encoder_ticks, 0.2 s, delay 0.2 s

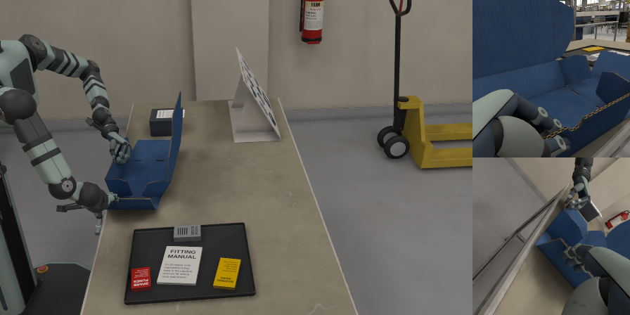R joints 113 39 -11 83 -43 -44 -101, 431 -326 63, 0 10 -99, 4 99 10, 81, tips 13 -28 93, 18 106 93, 3 106 95, -11 107 91. L joints 40 53 98 121 3 25 -69, 392 15 60, -8 -73 -68, -98 17 -7, 0, tips 13 -33 104, 18 -42 105, 4 -43 103, -10 -42 101. Torso joints 827. Base. Camera 864 -1530 975, -3 86 -50, 100 2 -1
3336,2489,1926,2998,1563,1542,893,81,13,-28,93,18,106,93,3,106,95,-11,107,91,2499,2646,3159,3424,2078,2329,1268,0,13,-33,104,18,-42,105,4,-43,103,-10,-42,101,827,0,0,2048

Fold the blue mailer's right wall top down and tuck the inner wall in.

3330,2521,1964,2988,1539,1507,916,81,13,-21,98,18,99,98,3,99,100,-11,101,96,2496,2637,3154,3413,2079,2331,1263,0,18,-71,79,15,-19,92,4,-35,99,-10,-41,100,826,0,0,2048
